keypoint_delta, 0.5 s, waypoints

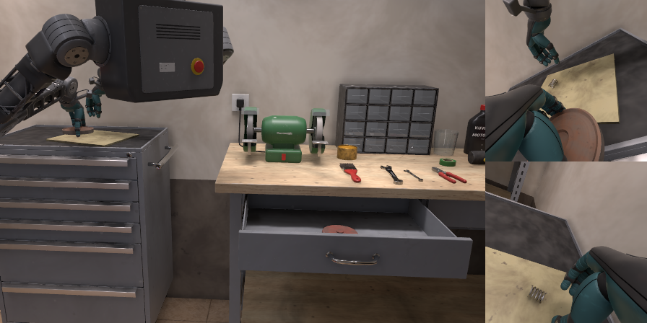R -662 287 1847, -2 100 1, -77 -2 64, 38, tips 15 20 124, 21 73 125, 4 74 125, -12 73 122. L -629 310 1582, 2 100 8, 22 7 -97, 96, tips 16 17 120, 22 -105 124, 4 -105 126, -12 -101 122. Base. Camera 600, 0 26 97, 100 -1 0

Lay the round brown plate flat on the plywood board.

R650484513502500493503500508t500500500i500500500m500500500 L521505624495495492509505486t497488502i499518504m501510501r501506501 B500500500
